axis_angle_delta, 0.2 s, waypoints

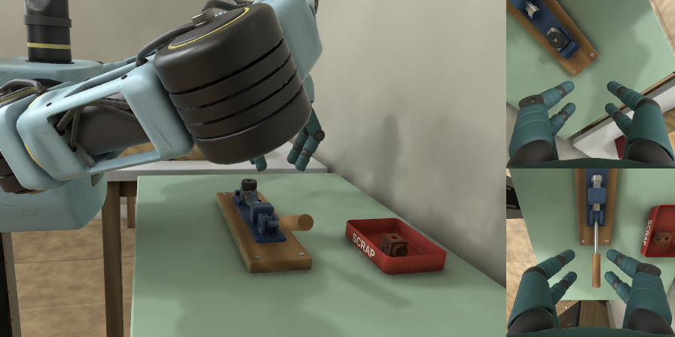R 380 -160 1036, 0 0 -100, 100 0 0, 43, tips 19 -29 131, 19 30 131, -19 29 131, -19 -29 131. L 392 160 1028, 1 -1 -100, -75 67 -1, 45, tips 19 30 131, 19 -30 131, -19 -31 131, -19 30 131. Base. Camera 192 -729 1186, 25 93 -27, 97 -24 6

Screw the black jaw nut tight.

right position: 0.0 0.0 0.0; gripper: 4.2; thumb: 0.0 0.0 0.0; index: 0.0 0.0 0.0; middle: 0.0 0.0 0.0; ring: 0.0 0.0 0.0
left position: 0.0 1.1 0.4; rotation: 0.74 0.48 0.48 0.8; gripper: 4.5; thumb: 0.0 0.0 0.0; index: 0.0 0.0 0.0; middle: 0.0 0.0 0.0; ring: 0.0 0.1 0.0
base: 0.0 0.0 0.0
